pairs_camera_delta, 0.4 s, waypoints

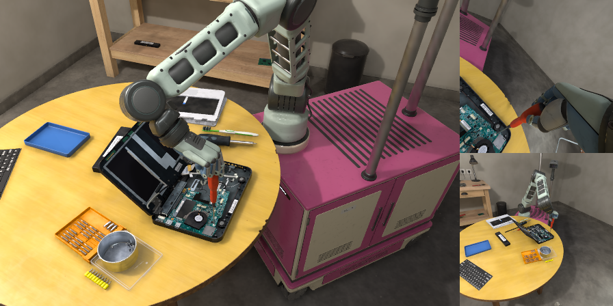R -45 49 827, 9 79 61, 97 7 -24, 5, tips 14 33 104, 16 62 108, 5 40 54, -8 32 49, -18 32 45. Camera 1523, 0 -75 -66

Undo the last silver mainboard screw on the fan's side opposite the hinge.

position x=+0 y=-4 z=-4 rotation rx=+0.4 ry=+0.2 rz=+0.1 grip=-5 thumb thumb_x=+1 thumb_y=+11 thumb_z=-4 index index_x=+0 index_y=-13 index_z=-2 middle middle_x=+0 middle_y=+1 middle_z=+0 ring ring_x=+0 ring_y=+0 ring_z=+0 little little_x=+0 little_y=+0 little_z=+1
